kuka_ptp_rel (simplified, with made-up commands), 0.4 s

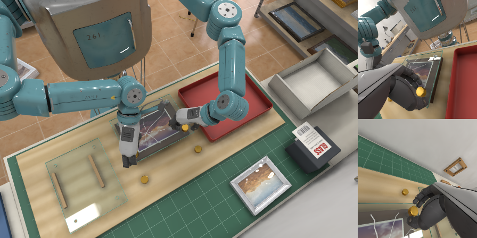R joints 104 16 -109 98 62 -93 126, 528 -98 69, 0 1 -100, 76 -65 0, 34, tips 15 22 125, 23 71 126, 7 72 125. L joints 92 18 -92 54 125 -85 -95, 530 92 67, 0 0 -100, 60 80 0, 35, tips 15 -22 125, 24 -72 126, 7 -72 125. Torso joints 288. Base. Camera 770 -130 768, -35 28 -89, 51 86 6

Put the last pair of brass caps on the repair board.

R: PTP_REL {A1 -1.84, A2 -3.35, A3 2.05, A4 -6.24, A5 3.87, A6 -5.82, A7 7.16}
R: GRIP(34.3)
L: PTP_REL {A1 -0.15, A2 -6.68, A3 0.25, A4 -10.90, A5 -1.94, A6 -9.40, A7 -12.95}
L: GRIP(34.6)
